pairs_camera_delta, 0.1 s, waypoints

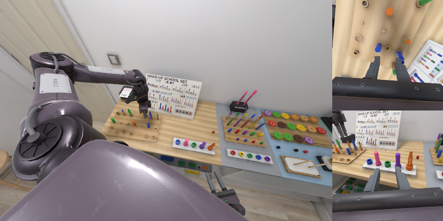R 225 316 542, -17 -63 76, 99 -14 10, 33. L -139 20 764, 0 61 79, -9 -79 61, 33. Base. Head 34 53. Camera 767, 0 -60 -80

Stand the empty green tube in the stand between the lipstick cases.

R: position x=+0 y=+0 z=+0 rotation rx=+0.2 ry=+0.3 rz=+0.4 | L: position x=-48 y=-16 z=+15 rotation rx=+0.0 ry=-0.6 rz=-0.2 | base forward=+0 left=+0 turn_left=+0.0 | head pan=-0.5 tilt=+0.0
